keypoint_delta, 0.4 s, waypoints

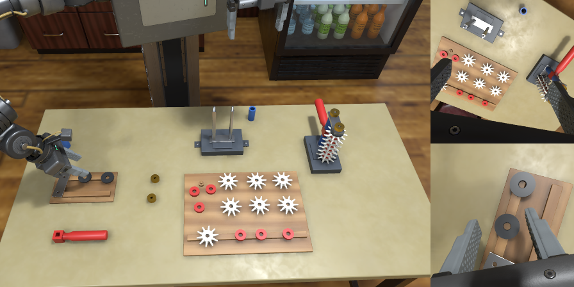R -367 831 550, 41 87 26, 52 1 -86, 51. L 103 499 718, 0 100 0, 96 0 29, 110. Base. Camera 1672, 1 80 60, 100 -2 0

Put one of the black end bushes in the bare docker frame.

R494526502512498497506496494 L500500500 B500500500
